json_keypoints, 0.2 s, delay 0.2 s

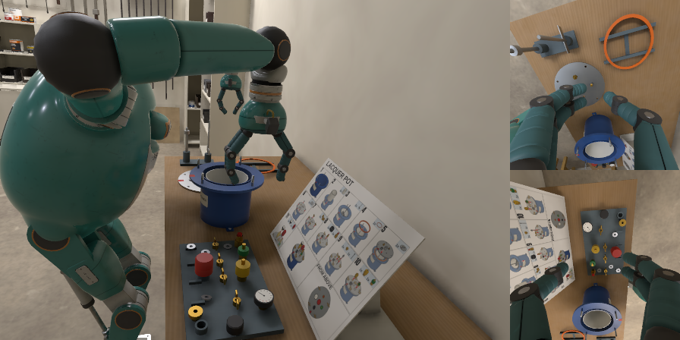R 365 -410 319, 1 -1 -100, -100 0 -1, 79, tips 0 -48 146, 12 48 147, -12 47 147. L 440 374 283, 1 -7 -100, 96 -28 3, 24, tips 0 21 146, 12 -20 147, -12 -19 147. Base. Camera 198 -978 561, 25 90 -37, 97 -23 9
{"right": {"points": [363.6, -409.4, 439.2, 413.8, -410.0, 319.6, 315.3, -410.1, 318.8], "thumb": [0.0, -48.1, 145.9], "index": [11.5, 47.7, 146.6], "middle": [-11.5, 47.3, 146.7]}, "left": {"points": [439.6, 382.3, 402.8, 461.5, 367.5, 283.7, 419.3, 379.7, 282.5], "thumb": [0.0, 21.3, 145.6], "index": [11.5, -20.0, 146.8], "middle": [-11.5, -19.5, 146.7]}, "base": [0.0, 0.0, 0.000]}

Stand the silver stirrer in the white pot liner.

{"right": {"points": [363.5, -409.3, 439.3, 414.2, -410.0, 319.7, 314.7, -410.2, 318.9], "thumb": [0.0, -48.4, 145.9], "index": [11.5, 48.3, 146.5], "middle": [-11.5, 47.7, 146.7]}, "left": {"points": [394.3, 476.7, 385.7, 416.9, 461.5, 266.8, 372.7, 465.2, 266.2], "thumb": [0.0, 21.6, 145.7], "index": [11.5, -19.7, 146.9], "middle": [-11.5, -19.8, 146.8]}}
